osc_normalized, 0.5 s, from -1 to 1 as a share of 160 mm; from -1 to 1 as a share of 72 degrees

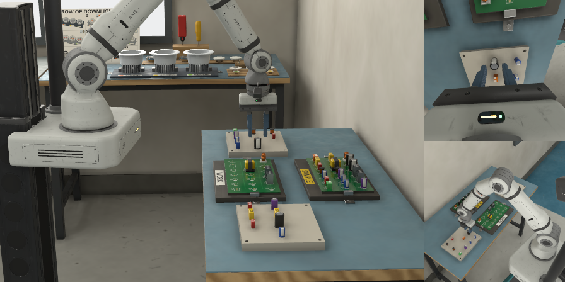R 528 200 69, 1 0 -100, -99 -16 -1, 35. Base. Camera 670 -1866 680, -13 95 -29, 99 13 -1

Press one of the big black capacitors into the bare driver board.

[-0.001, 0.003, -0.092, 0.000, 0.000, 0.000, 0.37, 0.000, 0.000, 0.000]
